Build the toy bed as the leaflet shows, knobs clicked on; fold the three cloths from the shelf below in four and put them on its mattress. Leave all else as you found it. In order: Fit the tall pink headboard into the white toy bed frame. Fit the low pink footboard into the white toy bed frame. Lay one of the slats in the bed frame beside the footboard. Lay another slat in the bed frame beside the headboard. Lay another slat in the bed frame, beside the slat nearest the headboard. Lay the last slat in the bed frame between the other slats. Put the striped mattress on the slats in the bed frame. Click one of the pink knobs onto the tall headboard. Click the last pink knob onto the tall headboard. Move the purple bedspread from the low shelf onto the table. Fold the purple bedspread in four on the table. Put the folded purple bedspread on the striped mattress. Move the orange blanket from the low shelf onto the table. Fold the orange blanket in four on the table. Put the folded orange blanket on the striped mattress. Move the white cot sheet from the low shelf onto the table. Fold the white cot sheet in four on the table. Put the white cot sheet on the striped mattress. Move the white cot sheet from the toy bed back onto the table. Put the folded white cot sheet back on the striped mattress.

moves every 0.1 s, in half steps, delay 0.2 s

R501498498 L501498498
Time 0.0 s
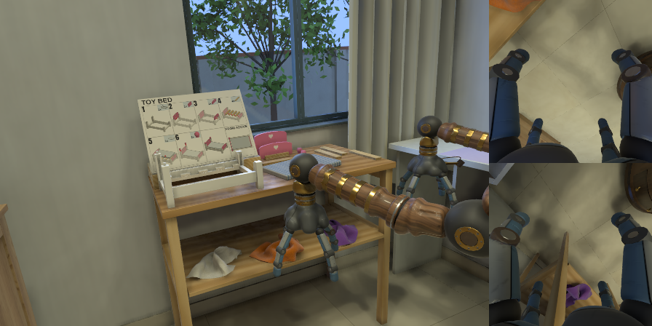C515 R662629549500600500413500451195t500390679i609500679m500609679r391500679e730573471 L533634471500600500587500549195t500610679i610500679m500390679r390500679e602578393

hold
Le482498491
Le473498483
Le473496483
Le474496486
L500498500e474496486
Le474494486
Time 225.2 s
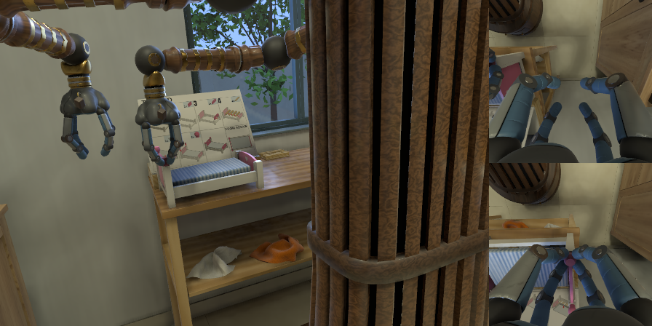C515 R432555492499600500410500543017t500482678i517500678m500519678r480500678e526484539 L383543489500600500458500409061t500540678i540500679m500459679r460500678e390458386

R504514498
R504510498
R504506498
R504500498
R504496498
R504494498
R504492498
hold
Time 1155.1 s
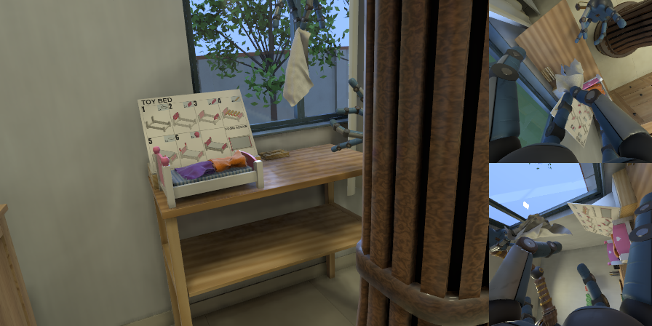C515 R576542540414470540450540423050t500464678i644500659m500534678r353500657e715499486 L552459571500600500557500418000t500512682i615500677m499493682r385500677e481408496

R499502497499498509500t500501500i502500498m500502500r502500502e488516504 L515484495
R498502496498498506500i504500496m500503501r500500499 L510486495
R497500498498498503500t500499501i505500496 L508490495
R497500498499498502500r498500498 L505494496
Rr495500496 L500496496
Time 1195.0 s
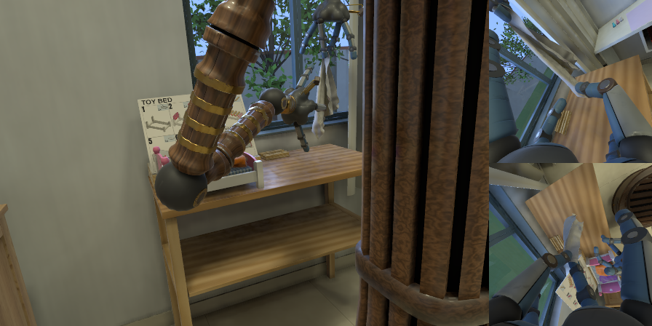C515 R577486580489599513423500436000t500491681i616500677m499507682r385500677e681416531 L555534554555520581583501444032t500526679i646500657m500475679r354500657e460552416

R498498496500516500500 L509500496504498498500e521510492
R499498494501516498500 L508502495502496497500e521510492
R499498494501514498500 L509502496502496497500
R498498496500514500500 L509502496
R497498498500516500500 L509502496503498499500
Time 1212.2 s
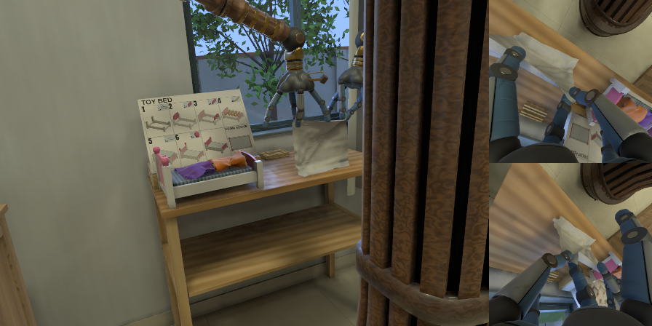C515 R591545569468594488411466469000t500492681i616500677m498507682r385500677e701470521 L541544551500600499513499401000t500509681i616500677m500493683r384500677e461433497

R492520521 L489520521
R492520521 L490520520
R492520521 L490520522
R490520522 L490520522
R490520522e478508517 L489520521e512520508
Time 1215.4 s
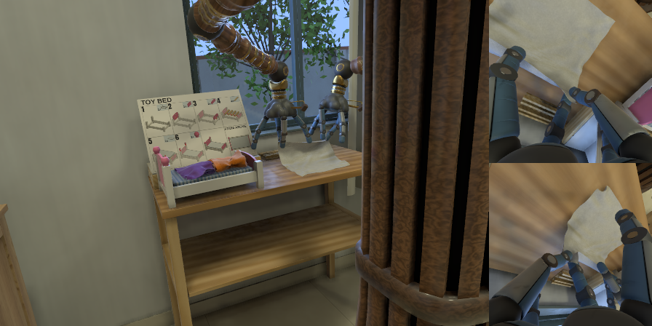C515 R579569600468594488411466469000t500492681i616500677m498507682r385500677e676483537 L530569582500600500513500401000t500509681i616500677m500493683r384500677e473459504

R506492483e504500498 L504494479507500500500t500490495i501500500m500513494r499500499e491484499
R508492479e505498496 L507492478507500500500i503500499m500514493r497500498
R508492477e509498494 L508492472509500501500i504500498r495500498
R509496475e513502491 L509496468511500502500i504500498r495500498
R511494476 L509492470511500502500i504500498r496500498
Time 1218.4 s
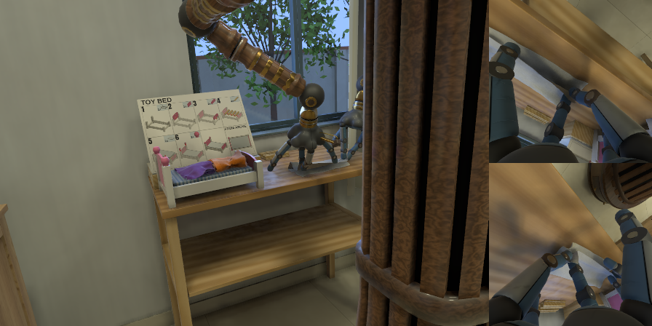C515 R592585569468594488411466469000t500492681i616500677m498507682r385500677e697492518 L545584547494591541512542410000t500509681i623500673m500492683r377500674e468456502

hold
R499498497
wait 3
R503496499r499500500 L500496496i501500500m500514493r499500499
R504494500t500509494i508500496m502486492r492500496 L502494494t500496496i506500497m500508496r494500496
Rt500496497i520500488m502501496r480500489 Lt500505498i516500490m499497498r484500490
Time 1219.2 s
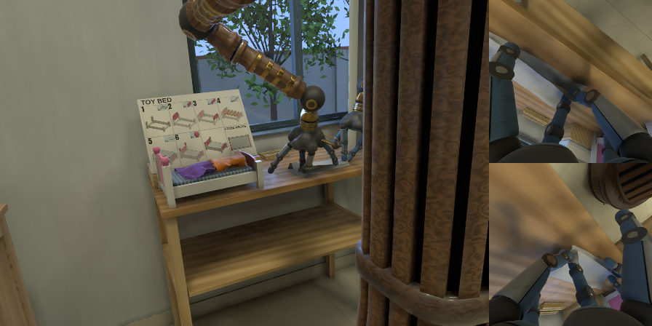C515 R593586568468594488411466469000t500492681i616500677m498507682r385500677e697493517 L545586546494591541512542410000t500509681i623500673m501492683r377500674e468458502

Rt500488499i520500488m502505494r478500487 L498498496t500511498i519500487m499489496r481500487
Rt500485501i516500489m502517499r478500485 Lt500511499i516500488m499485497r485500489
Rt500490499i514500489m501516499 Lm500487499
Rt500498499m501510501 Lt500502500i503500497m500494500
R499498497m500502500 L500498496r498500498
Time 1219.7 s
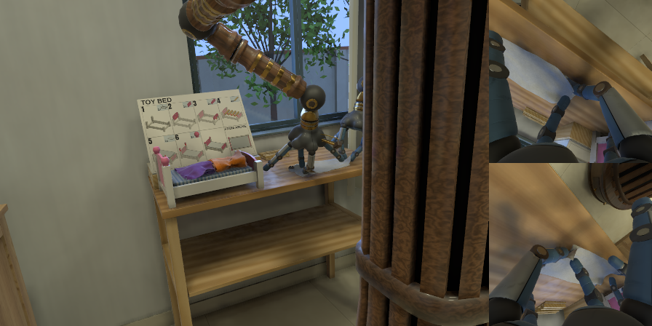C515 R593585569468594488411466469018t500478680i638500664m500516679r358500661e697492517 L545585546494591541512542410018t500520679i644500659m500482679r356500660e468458502

R506496499t500502500 L501496491
R512494500m500499500 L502494485
R518492502e506492499 L505494482
R519490503e506490499 L506492480
R517488504e506492499 L504488479
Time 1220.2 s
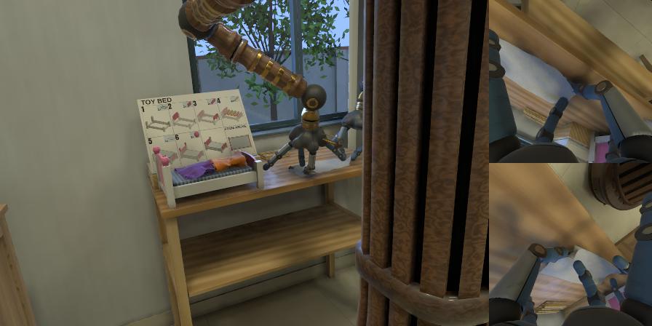C515 R595585569468594488411466469022t500479679i646500657m500521679r356500659e698492516 L546584544494591541512542410022t500521679i646500657m500479679r354500657e467458502

R513486501 L502486482498500499500
R513480499 L500482488496500500500
R509476496 L499478490496500500500e502478501
R507476497 L499476490496500500500
R507476497 L499476490496500500500
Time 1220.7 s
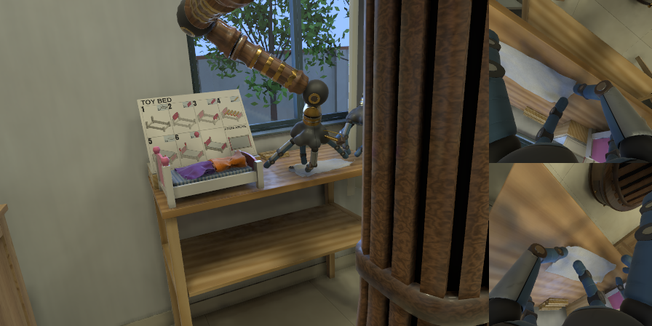C515 R600581570468594489411466469022t500479679i646500657m500521679r356500659e701489515 L546581540494592539512540409022t500521679i646500657m500479679r354500657e467456501

R507476497 L500476493496500500500
R507476497 L498478492494500498500
R505478496 L498480492
R505482496 L500482493497500501500e500482500
R504486498 L499486494497500501500e506486502
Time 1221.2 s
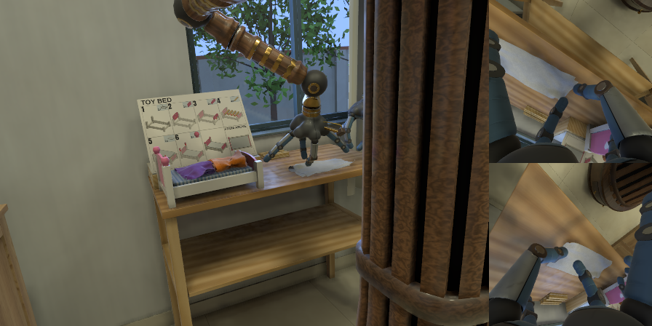C515 R602575570468594489411466469022t500479679i646500657m500521679r356500659e703486514 L546575538495593535513536407022t500521679i646500657m500479679r354500657e465450501

R504490498 L499490497e500492500
R499494497 L498494496498500499500e498496499
L498498496
hold
hold
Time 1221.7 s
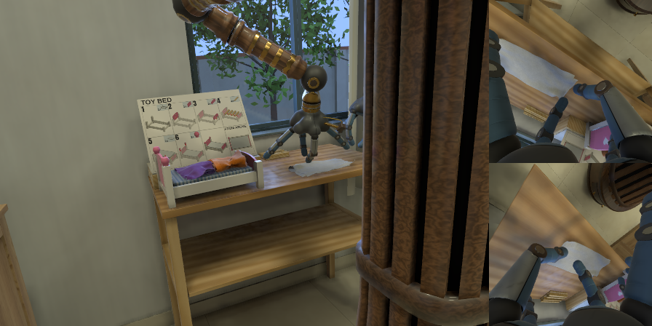C515 R603573570468594488411466469022t500479679i646500657m500521679r356500659e704484513 L547572537495594533512534407022t500521679i646500657m500479679r354500657e465447501

R501494498 L495494497500496500500t500497500m500502500
R502492497 L490486496500492500500t500495500m500505500
R503490495 L485478493500488500500t500495500
R504486493501500498500 L481474493500482500500t500495500m500505500
R504482493 L478468490501478498500t500495500m500505500e488486492
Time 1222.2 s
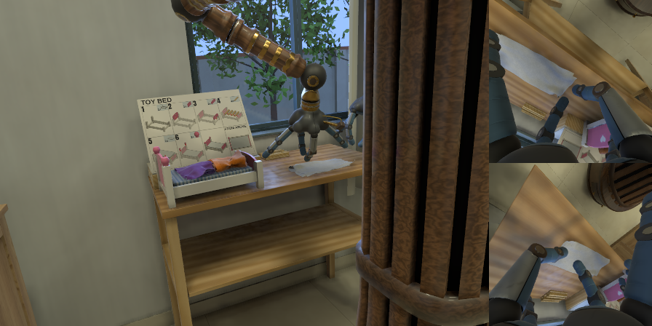C515 R603572569468594488411466469022t500479679i646500657m500521679r356500659e705484513 L545571536494594533516534407016t500517679i646500657m500482679r354500657e464446500

R506482494502500497500 L473462490499476497500t500495500m500505500e483476489
R509482494 L470460491498474499500t500495500m500506500
R509480494499500497500e502482504 L471460489498474499500t500495500m500506500
R507480493499498497500 L471462489498472499500t500496500m500506500
R507480493502498497500 L470460491500472500500t500496498i499500501m500506497r501500501
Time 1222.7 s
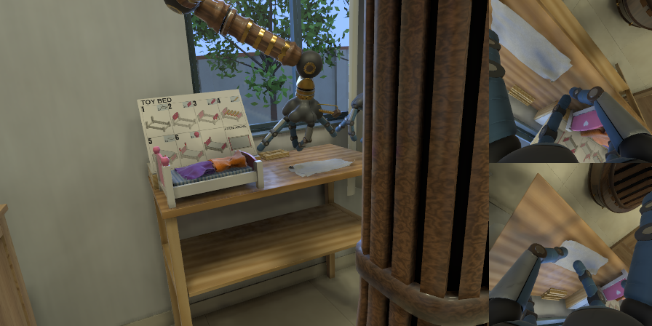C515 R605567568470595490411468468022t500479679i646500657m500521679r356500659e706481512 L538561534488594531537533413001t500509679i646500657m500489680r354500657e459441497

R507480493502500497500 L470460491500474500500t500492496i495500504m500511494r506500505e490476489
R507480493 L470460491498474499500t500496498i494500505m500506497r507500506
R507480493499500497500 L469464489498474499500t500495498i494500505m500507497r507500506
R506480494 L464468489498474499500t500496498i495500504m500506497r506500505
R504480493502500497500 L460476489498474499500t500497498i496500503m500504497r503500502
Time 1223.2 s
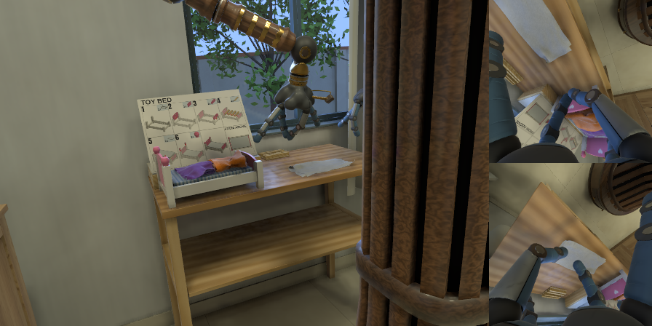C515 R607562567472596490410471468022t500479679i646500657m500521679r356500659e708476511 L530550532482595526559531425000t500507679i641500661m500492680r359500662e454434493

R506480494502500497500 L455484488500472500500i500500501r499500499e479490484
R507480493 L454490487500472500500i502500499m500505497e484488485
R507480493499500497500 L452492486498474499500t500496498i499500501m500506497r500499500
R505482492 L450494485498474499500r503500502
R504480493502500497500 L446496487500474500500i497500502r505500503
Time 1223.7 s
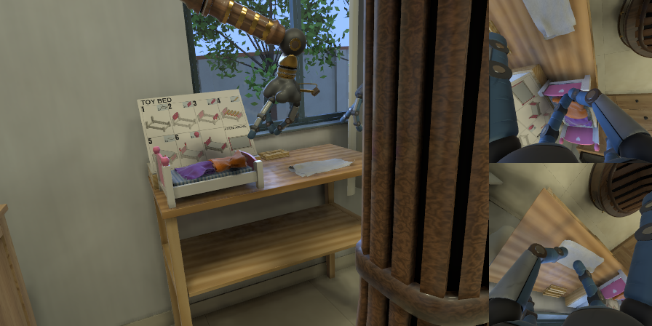C515 R609558566475596491409473467022t500479679i646500657m500521679r356500659e710472511 L518546529477595520576530443000t500507679i639500664m500491680r362500664e447430488

R504480493e501480503 L448496485498474499500t500497498i497500502r504500503e476498478
R504478493501500498500 L449494487498474499500i497500502r503500502e476494478
R505480492499500497500 L449494487500472500500i497500502e475498477
R504480490 L448496485498472499500i497500502e471502474
R503480492501500498500 L448496485498474499500t500497498m500505497e474498474
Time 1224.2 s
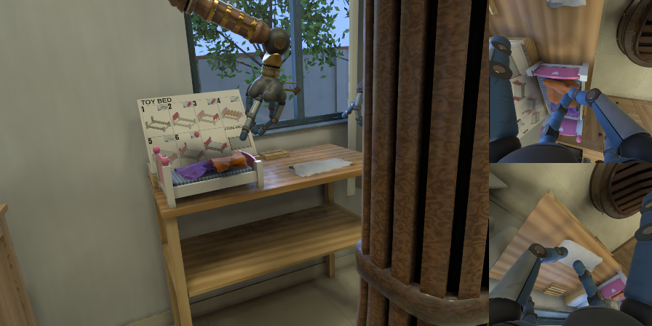C515 R611552565477597492409476467022t500479679i646500657m500521679r356500659e711468510 L504544526474596513588529463000t500507679i635500667m500492680r367500668e438429480

R503480492502500497500 L449494487500474500500
R504480490 L449494487500474500500
R504478490 L448494488498474499500t500497498
R503480492501500498500 L448496485498474499500e474496469
R503480492 L448498485498474499500m500504497e478496472
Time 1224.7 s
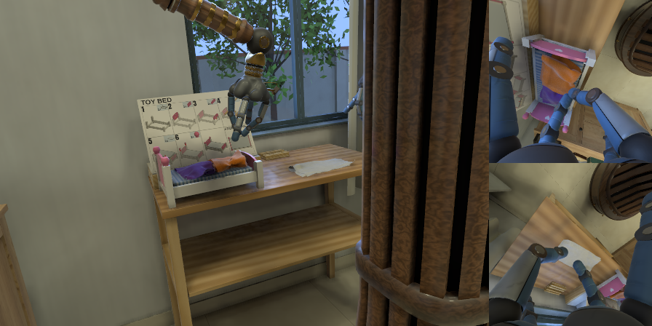C515 R612547563479598493408478467022t500479679i646500657m500521679r356500659e712464509 L490543522473596506595528487000t500508679i632500668m500492679r368500668e430428472

R503480492499500497500 L445502486500474500500e474500469
R505480492500500496500 L440506486500474500500t500498498e473506468
R504480490 L434514484498478499500e472510466
R503478492 L433520483498480499500e474512467
R503478492501498498500 L432524480500480500500e472514463
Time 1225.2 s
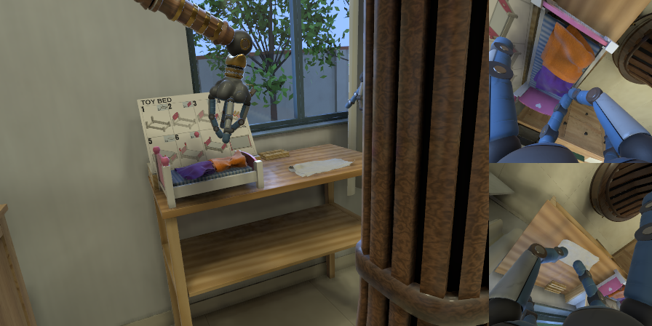C515 R614542561482598494408480467022t500479679i646500657m500521679r356500659e713460509 L475544519474596498596526511000t500508678i632500668m500492679r368500668e422428463

R503480492 L433524483500480500500e472516463
R503484492499500497500 L439522485500482500500e477516469
R502486494 L449518487500484500500e485514479
R502488494501500498500 L463512491500488500500e487510482
R502490494 L474508493500494500500e494508491
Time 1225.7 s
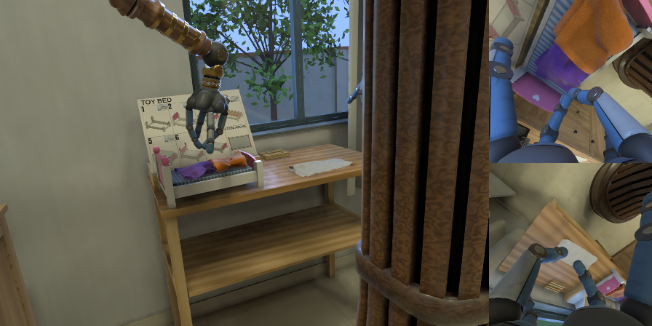C515 R615538560483598494408482467022t500479679i646500657m500521679r356500659e714456508 L458550515475597493593526527000t500508678i632500668m500492679r368500668e415431452

L487504494m500503498
L495500497502498501500
hold
L499500497500500500500t500498499
hold
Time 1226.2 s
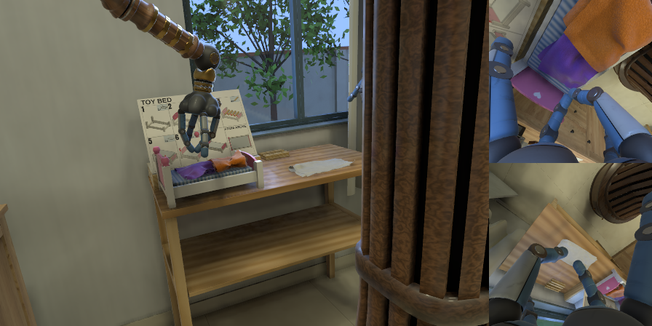C515 R615536559484598494407483467022t500479679i646500657m500521679r356500659e714455507 L452552513476597491591526533000t500508678i632500668m500492678r368500668e413432449

L499500497
L497502498
L495506497
L496510495
L496512495
L493514496
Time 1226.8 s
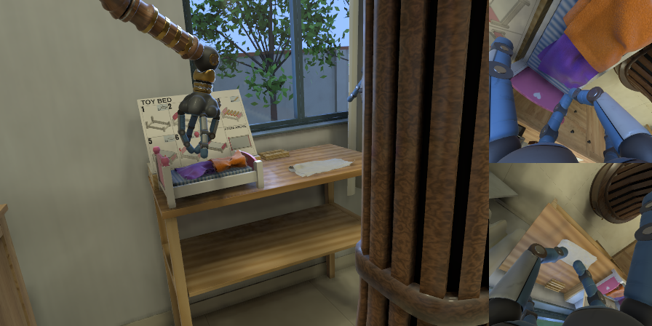C515 R615536559484598494407483467022t500479679i646500657m500521679r356500659e714455507 L452553513476597491591526532000t500508678i632500668m500492678r368500668e413433449

L492514495
L493514493
L493514493
L492516495
L492516495
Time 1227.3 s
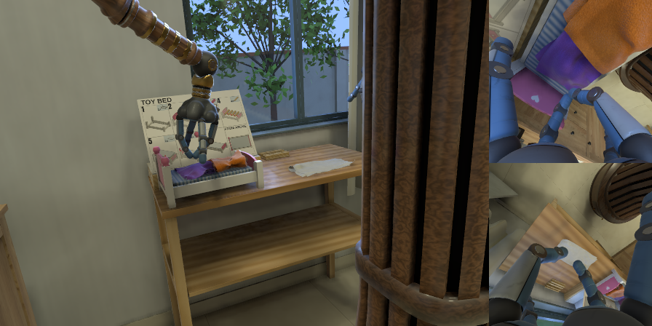C515 R615536559484598494407483467022t500479679i646500657m500521679r356500659e714455507 L450557513476597491591526532000t500508678i632500668m500492678r368500668e412436448

L494514494
L494514494e501504503
L493514496
L493514496
L493516496
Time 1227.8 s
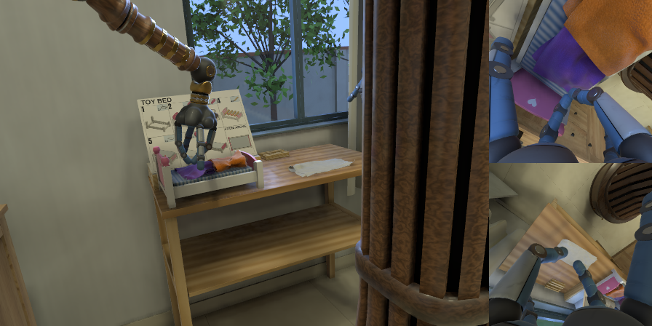C515 R615536559484598494407483467022t500479679i646500657m500521679r356500659e714455507 L449561512476597491591526532000t500508678i632500668m500492678r368500668e411438448

L495516497
L497514498
L497514498
L496516500
L496512502t500495498m500506497
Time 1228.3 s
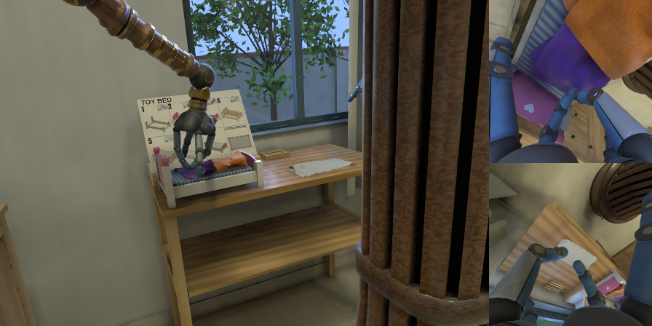C515 R615536559484598494407483467022t500479679i646500657m500521679r356500659e714455507 L447566511476597491591526533000t500508678i632500668m500492678r368500668e411441448

L496506507t500491496i497500502m500512493r502500502
L495502511t500489494i493500504m500516491r508500505
L496500514i492500505
L497496512i492500505m500516491r507500504
L498494511t500489495i492500504m500516491r506500503
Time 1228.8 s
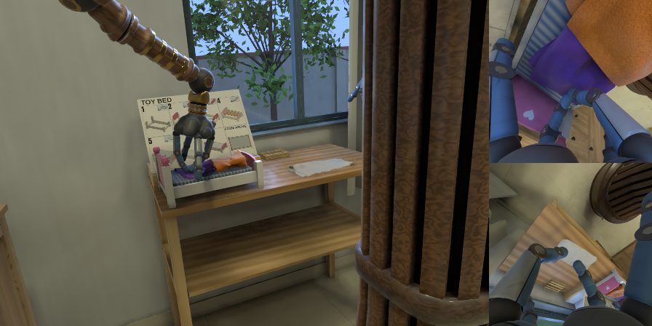C515 R615536559484598494407483467022t500479679i646500657m500521679r356500659e714455507 L446569513476597491591526533000t500506678i631500669m500492678r369500669e411444449

L500488507i495500503r506500503e507492512
L501484503t500489494i496500502r505500502
L502482501t500489494i497500501m500518490r505500502
L502482501i498500500
L502482501i498500501
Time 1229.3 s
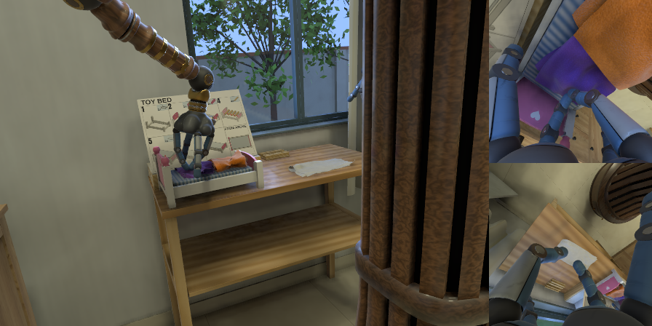C515 R615536559484598494407483467022t500479679i646500657m500521679r356500659e714455507 L446567516476597491591526532000t500506679i619500676m500492679r381500676e412442451

L503484499
L504484498t500488493
L506484499i499500500
L507482500
L508482498
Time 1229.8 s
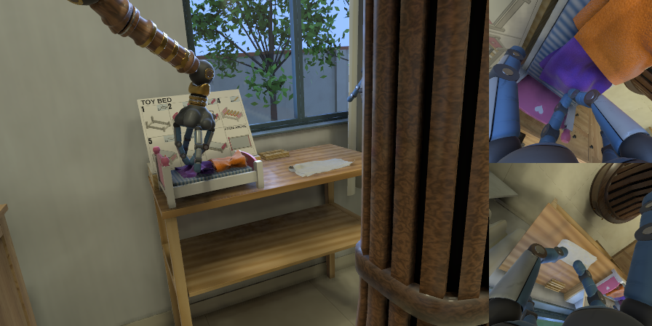C515 R615536559484598494407483467022t500479679i646500657m500521679r356500659e714455507 L447562517476597491591526532000t500506679i616500677m500492680r384500677e412440450

L507482497
L506484499e504490505
L506484499t500497497i504500498m500507496r497500499e504490505
L507484497t500499499i512500494m500503498r488500494e504490505
L507484497t500499498i517500491r483500491
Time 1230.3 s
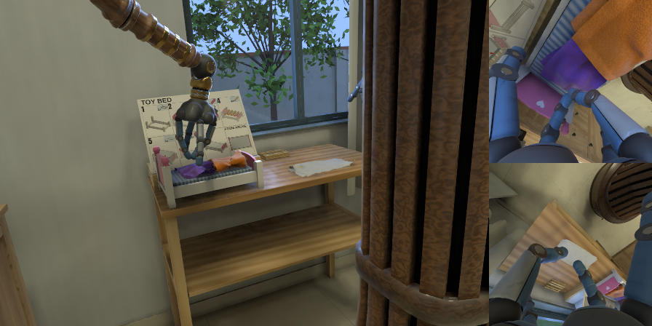C515 R615536559484598494407483467022t500479679i646500657m500521679r356500659e714455507 L449558517476597491591526532000t500506679i615500677m500492680r384500677e413437450

L506484499t500497498i515500492m500505497r486500491
L506484499i508500495r493500495
L504486498t500496498i501500499m500505497r498500499
L503492499i501500499r501500501
L501494498i498500501
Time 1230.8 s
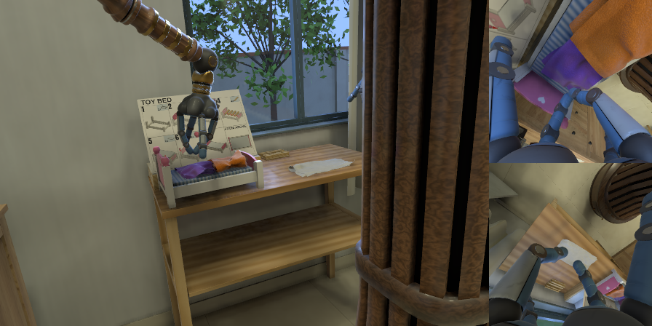C515 R615536559484598494407483467022t500479679i646500657m500521679r356500659e714455507 L450554517476597491591526533000t500508679i634500667m500492679r367500667e413434451

Lt500497498
hold
Lm500504497
hold
L501498498t500498498
L511496502501500498500t500507500i504500497m500495500r497500498
L522490507t500520502i510500493m500478502r491500493
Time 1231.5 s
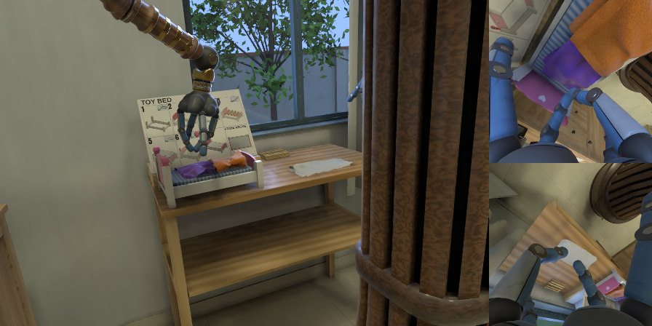C515 R615536559484598494407483467022t500479679i646500657m500521679r356500659e714455507 L451552517476597491591526532000t500508679i631500669m500492679r368500668e413433451

L533484512502498497500t500529501i513500491m500470501r487500490e511498519
L544480516502498494500t500526500i510500492m500472500e514496523
L560476522503498492500t500516499r494500495e518502531
L569474525503496492500i502500498e521502535
L573476527503496492500t500501500i503500497e525506539
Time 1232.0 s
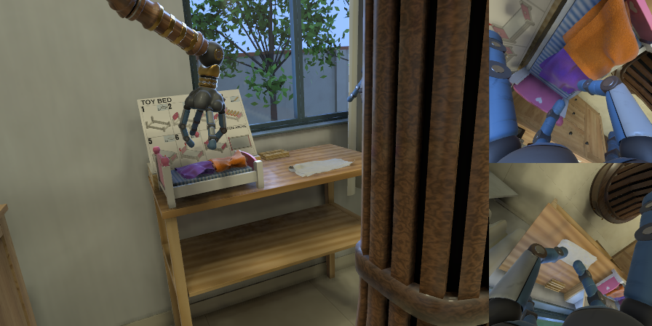C515 R615536559484598494407483467022t500479679i646500657m500521679r356500659e714455507 L458549520479597492591523534051t500536679i644500659m500466679r356500659e415432454

L572482529503496492500e527512543
L573492530504498493500e527516543
L574498529503498495500i504500496e533518549
L576502530503498495500t500499500m500501500e538520553
L575504531503498495500e537522550
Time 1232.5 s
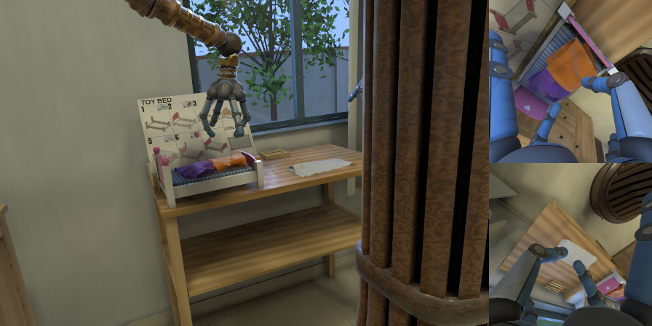C515 R615536559484598494407483467022t500479679i646500657m500521679r356500659e714455507 L479544529485599494591516537065t500542679i643500660m500458679r354500657e422433464

L575506531503498492500e540526549
L576504530503498492500e539522544
L574504529503498495500e544524547
L573504527503498495500e545524545
L559504523503498495500e540514538
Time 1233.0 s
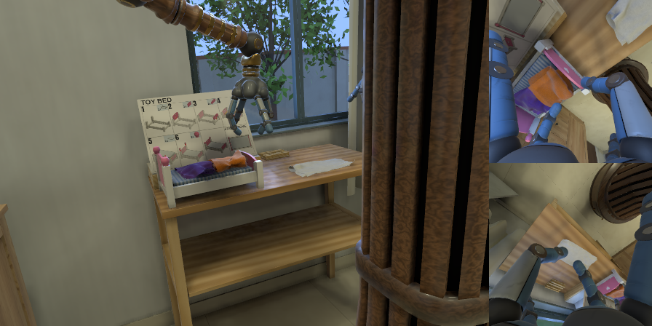C515 R615536559484598494407483467022t500479679i646500657m500521679r356500659e714455507 L498546537490599495591511539063t500541679i643500660m500459679r354500657e433438478

L545506515e548466533
L539504513503500495500e562424533
R499498497 L540504516503498495500e568428531
L553510522e581446537
L565518525502498497500e591468544
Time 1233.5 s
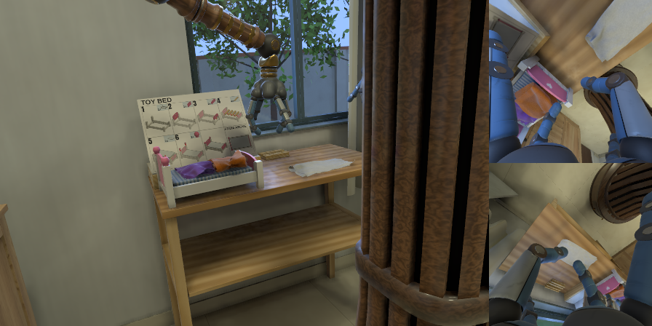C515 R615536559484598494407483467022t500479679i646500657m500521679r356500659e714455507 L515548544493600496591508541063t500541679i643500660m500459679r354500657e447432488

L569526530502498497500e592484542
L569532530e587498539
L568534527502500497500e582512536
L569534525503498495500e575520531
L569534525e570530528
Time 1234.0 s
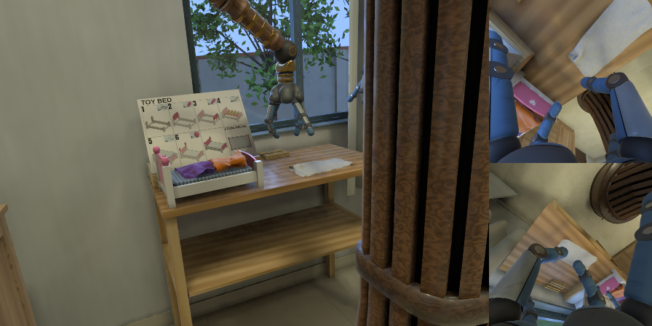C515 R615536560484598494407483467022t500479679i646500657m500521679r356500659e714455508 L534554552496600497590505543063t500541679i643500660m500459679r354500657e471424499

L568532527504498498500e568538527
L568534527e563544524
L565538525504500498500e561552523
L557544522504500498500e553556517
L544552516e545562515
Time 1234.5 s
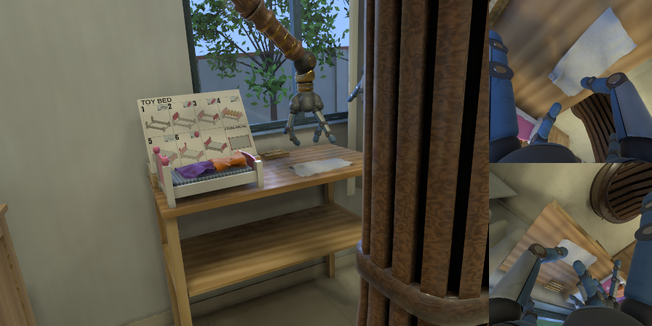C515 R615536559484598494407483467022t500479679i646500657m500521679r356500659e714454508 L553564561499600499590502544063t500541679i643500660m500459679r354500657e490432506

L528554508e534556510
L517550504e523548505
L509540501e515540502
L503526499501498498500e512530503
L500512500
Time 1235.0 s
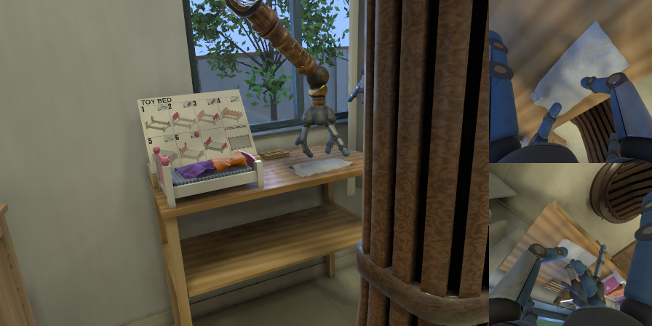C515 R615536560484598494407483467022t500479679i646500657m500521679r356500659e714454508 L564577565499600499590501544063t500541679i643500660m500459679r354500657e501446510

hold
hold
hold
hold
hold
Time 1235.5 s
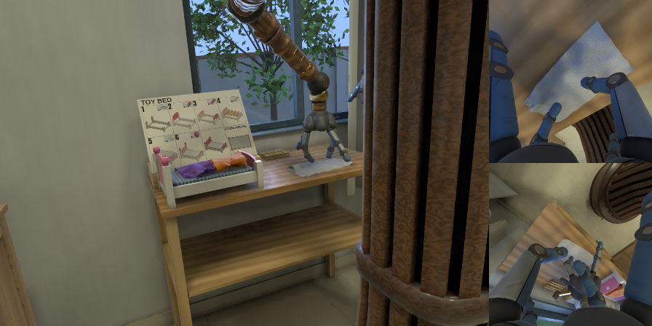C515 R615536559484598494407483467022t500479679i646500657m500521679r356500659e714455508 L565582566500600500589500545063t500541679i643500660m500459679r354500657e502449510

L499502497
L499506497
L499512497
L498516496
L498518496
L499516497
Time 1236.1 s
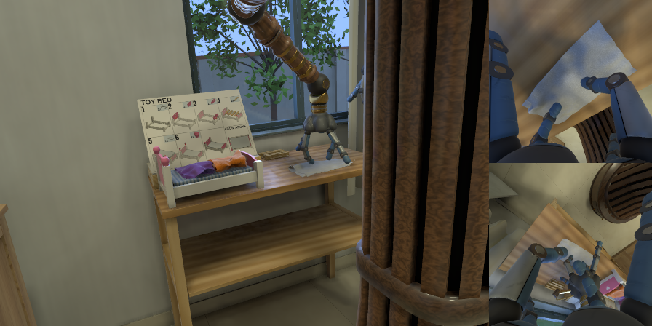C515 R615536559484598494407483467022t500479679i646500657m500521679r356500659e714455508 L565584566500600500589500545063t500541679i643500660m500459679r354500657e503450510

L501512498
L499508497
hold
hold
hold
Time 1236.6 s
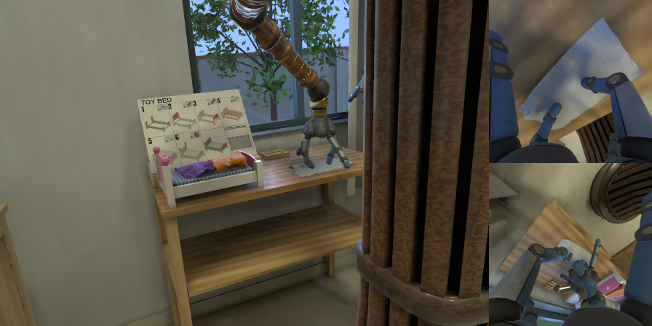C515 R615536559484598494407483467022t500479679i646500657m500521679r356500659e714455508 L565588566500600500589500545063t500541679i643500660m500459679r354500657e503454510

L499498497
hold
L499500497
L499502497
L499502497
L499502497
L499504497
hold
Lt500501500
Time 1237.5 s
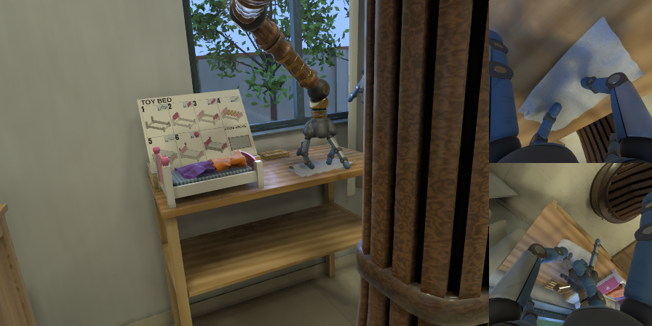C515 R615536559484598494407483467022t500479679i646500657m500521679r356500659e714455508 L565589566500600500589500545062t500541679i643500660m500459679r354500657e503454510

hold
hold
L499504497
hold
Lt500501501m501499501
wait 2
Lt500496500i503500498m500504500
hold
Lt500495500m500504500
Lt500496500m500504500
Lt500496500
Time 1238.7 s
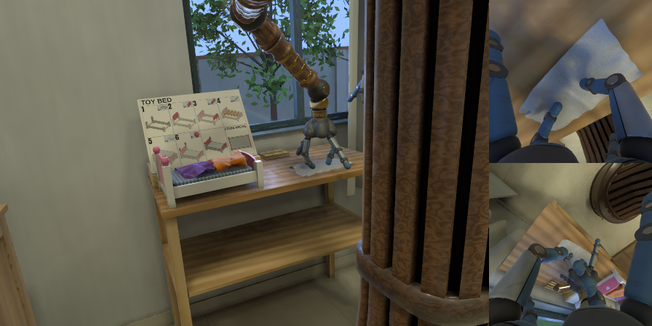C515 R615536559484598494407483467022t500479679i646500657m500521679r356500659e714455508 L565589566500600500589500545056t500537678i645500658m500462678r354500657e503454510

Lt500496501m500504501
Lt500496501
Lt500496500m500504500
Lt500495500m500505500
Lt500495500
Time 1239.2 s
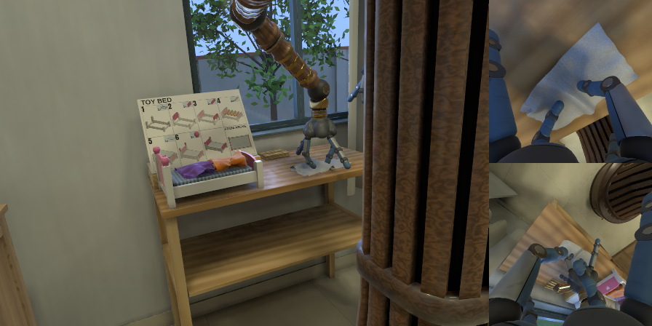C515 R615536559484598494407483467022t500479679i646500657m500521679r356500659e714455508 L565589566500600500589500545044t500530679i646500657m500467679r354500657e503454510

Lt500496500m500504500
L498506496t500496500m500504500
Lt500496501m500504501
L498504496t500497501m500503501
Lt500496501m500504501
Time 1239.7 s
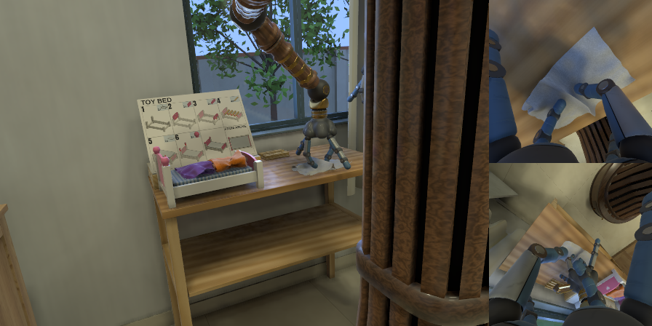C515 R615536559484598494407483467022t500479679i646500657m500521679r356500659e714455508 L565589566501600500589500545030t500523678i646500657m500473678r354500657e503454510

Lt500495500m500504500
L498504496t500495500m500504500
Lt500495500m500504500
Lt500496500m500504500
Lt500496501m500504501
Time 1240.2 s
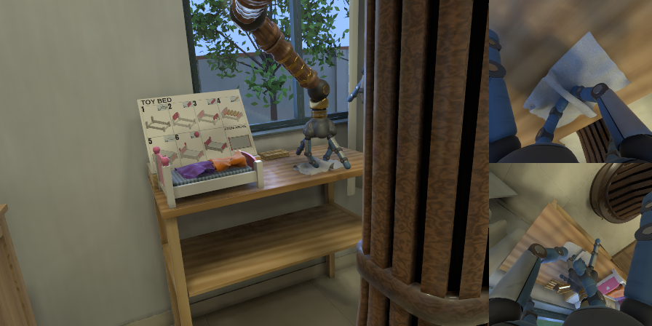C515 R615536559484598494407483467022t500479679i646500657m500521679r356500659e714455508 L565589566500600500589500545014t500514678i646500657m500480678r354500657e503454510

L498504496t500496501m500504501
Lt500496500m500504500
Lt500496500m500505500
Lt500496498i499500501m500505498r501500501
L498506496t500493496i495500505m500510495r506500505
